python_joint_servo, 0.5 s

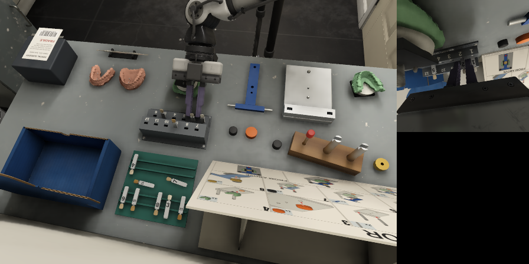R joints -39 104 113 138 155 72 71, 698 -166 43, 78 -17 -60, 21 98 0, 13. Torso joints 647. Base. Camera 1018 -112 609, -42 -7 -90, 2 100 -9
arm.servo_j([-0.674, 1.807, 1.980, 2.405, 2.707, 1.257, 1.238])
arm.gripper.move(0.013)
torso.move(0.647)
base.move(0.000, 0.000, 0.000)

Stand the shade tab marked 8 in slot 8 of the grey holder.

arm.servo_j([-0.696, 1.850, 1.927, 2.427, 2.638, 1.245, 1.253])
